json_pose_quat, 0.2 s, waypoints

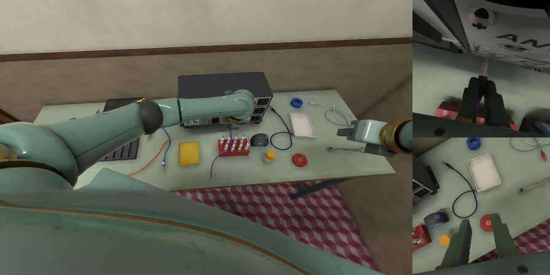R 461 -278 1064, 57 7 -82, 11 -99 -1, 28. L 523 57 864, 26 12 -96, 41 -91 0, 10. Base. Camera 107 22 1432, 49 17 -86, 33 -94 0
{"right": {"position": [0.461, -0.278, 1.064], "rotation": [0.021, -0.953, -0.051, -0.299], "gripper": 0.028}, "left": {"position": [0.523, 0.057, 0.864], "rotation": [0.032, -0.968, -0.206, -0.141], "gripper": 0.010}, "base": [0.000, 0.000, 0.000]}

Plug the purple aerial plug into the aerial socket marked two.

{"right": {"position": [0.460, -0.278, 1.065]}, "left": {"position": [0.526, 0.060, 0.859], "rotation": [0.039, -0.961, -0.205, -0.181], "gripper": 0.000}}
